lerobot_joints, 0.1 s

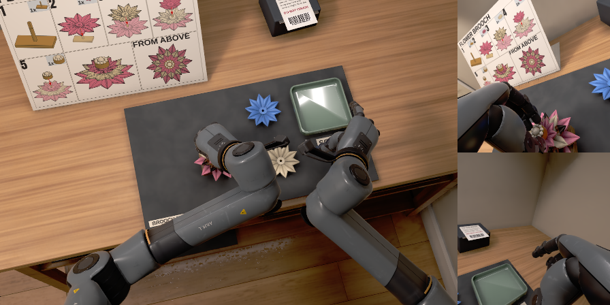R joints 2 49 -21 131 -2 -84 98, 539 -297 177, 43 13 -89, 61 -77 19, 71, tips 17 -13 122, 29 105 124, 6 44 75, -13 40 67. L joints 43 5 -58 86 0 -107 97, 552 -51 87, 3 2 -100, -82 -56 -3, 19, tips 16 -29 124, 25 -65 124, 6 -64 124, -13 -41 60. Torso joints 688. Camera 128 -9 1280, 33 -5 -94, -12 -99 1
{"right_j1.pos": 1.5, "right_j2.pos": 48.7, "right_j3.pos": -20.8, "right_j4.pos": 131.0, "right_j5.pos": -2.3, "right_j6.pos": -84.1, "right_j7.pos": 97.7, "right_grip.pos": 74, "right_thumb_x.pos": 16.9, "right_thumb_y.pos": -12.9, "right_thumb_z.pos": 121.9, "right_index_x.pos": 29.0, "right_index_y.pos": 104.9, "right_index_z.pos": 123.5, "right_middle_x.pos": 5.6, "right_middle_y.pos": 43.9, "right_middle_z.pos": 74.9, "right_ring_x.pos": -13.1, "right_ring_y.pos": 40.2, "right_ring_z.pos": 66.7, "left_j1.pos": 42.6, "left_j2.pos": 4.9, "left_j3.pos": -58.4, "left_j4.pos": 85.7, "left_j5.pos": 0.1, "left_j6.pos": -107.3, "left_j7.pos": 96.6, "left_grip.pos": 20, "left_thumb_x.pos": 16.1, "left_thumb_y.pos": -29.2, "left_thumb_z.pos": 123.7, "left_index_x.pos": 25.2, "left_index_y.pos": -64.9, "left_index_z.pos": 124.3, "left_middle_x.pos": 5.6, "left_middle_y.pos": -64.3, "left_middle_z.pos": 124.3, "left_ring_x.pos": -13.3, "left_ring_y.pos": -41.4, "left_ring_z.pos": 60.2, "t1.pos": 688.3}

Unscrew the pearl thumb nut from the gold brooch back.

{"right_j1.pos": 1.8, "right_j2.pos": 48.7, "right_j3.pos": -20.9, "right_j4.pos": 131.1, "right_j5.pos": -2.3, "right_j6.pos": -84.5, "right_j7.pos": 97.7, "right_grip.pos": 74, "right_thumb_x.pos": 16.8, "right_thumb_y.pos": -12.7, "right_thumb_z.pos": 121.9, "right_index_x.pos": 29.1, "right_index_y.pos": 104.9, "right_index_z.pos": 123.5, "right_middle_x.pos": 5.6, "right_middle_y.pos": 43.3, "right_middle_z.pos": 75.3, "right_ring_x.pos": -13.0, "right_ring_y.pos": 40.1, "right_ring_z.pos": 66.9, "left_j1.pos": 42.0, "left_j2.pos": 10.7, "left_j3.pos": -60.6, "left_j4.pos": 92.2, "left_j5.pos": 2.1, "left_j6.pos": -101.0, "left_j7.pos": 89.2, "left_grip.pos": 25, "left_thumb_x.pos": 16.1, "left_thumb_y.pos": -26.2, "left_thumb_z.pos": 123.7, "left_index_x.pos": 25.1, "left_index_y.pos": -68.0, "left_index_z.pos": 124.3, "left_middle_x.pos": 5.6, "left_middle_y.pos": -68.3, "left_middle_z.pos": 124.3, "left_ring_x.pos": -13.4, "left_ring_y.pos": -41.3, "left_ring_z.pos": 60.3, "t1.pos": 687.2}
